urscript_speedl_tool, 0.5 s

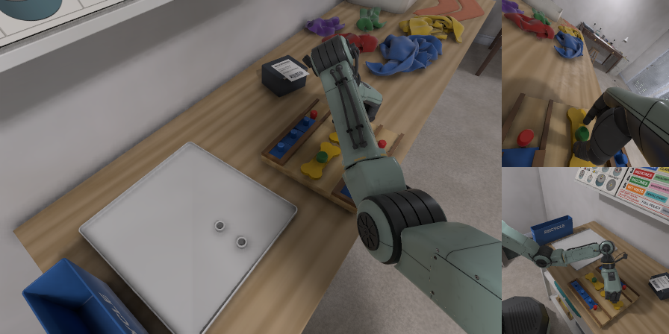R 261 515 573, 0 100 -1, 92 0 39, 23, tips 19 27 149, 20 85 150, 8 54 88, -13 48 80. Base. Camera 573, -2 78 63, 100 3 0

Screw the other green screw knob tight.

speedl(in_tool([0.000, 0.000, -0.053, -0.01, 0.01, 0.00]), a=5)
rq_move(203)
set_thumb([0.000, 0.000, 0.000])
set_index([0.000, 0.000, 0.000])
set_middle([0.000, -0.002, 0.001])
set_ring([0.000, 0.000, 0.000])
set_base([0.000, 0.000, 0.000])
